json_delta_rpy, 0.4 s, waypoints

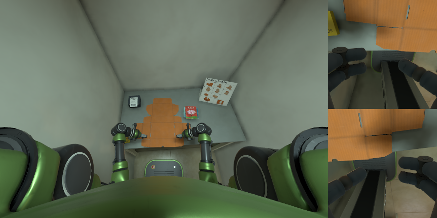R 337 -162 924, 4 7 -100, 1 -100 -7, 43, tips 0 -30 130, 12 29 131, -12 29 131. L 336 203 923, 4 -7 -100, 0 -100 7, 42, tips 0 30 129, 12 -29 130, -12 -29 130. Base. Head 0 60. Camera 98 10 1807, 50 -1 -87, 0 -100 1

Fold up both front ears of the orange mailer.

{"right": {"position": {"x": -0.1, "y": -5.0, "z": -0.8}, "rotation": {"roll": 0.4, "pitch": 0.0, "yaw": 0.0}, "thumb": {"thumb_x": 0.0, "thumb_y": 0.4, "thumb_z": 0.1}, "index": {"index_x": 0.0, "index_y": 0.1, "index_z": -0.1}, "middle": {"middle_x": 0.0, "middle_y": 0.1, "middle_z": -0.1}}, "left": {"position": {"x": -0.2, "y": -5.0, "z": 1.2}, "rotation": {"roll": 0.4, "pitch": 0.0, "yaw": 0.0}, "thumb": {"thumb_x": 0.0, "thumb_y": 0.2, "thumb_z": 0.1}, "index": {"index_x": 0.0, "index_y": 0.1, "index_z": 0.0}, "middle": {"middle_x": 0.0, "middle_y": 0.1, "middle_z": 0.0}}, "base": {"forward": -0.2, "left": -1.2, "turn_left": 0.0}}
